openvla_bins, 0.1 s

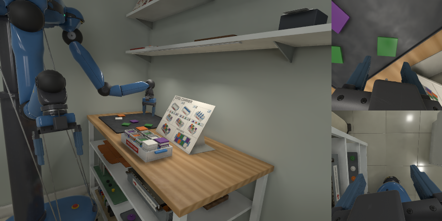R -312 135 555, 15 99 -2, -71 10 -70, 94. L -130 26 1415, -6 97 22, 96 12 -26, 64. Base. Camera 1232, 6 -98 -20

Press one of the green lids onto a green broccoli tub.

128 128 128 128 128 128 255 128 140 132 127 122 127 173 128 128 128
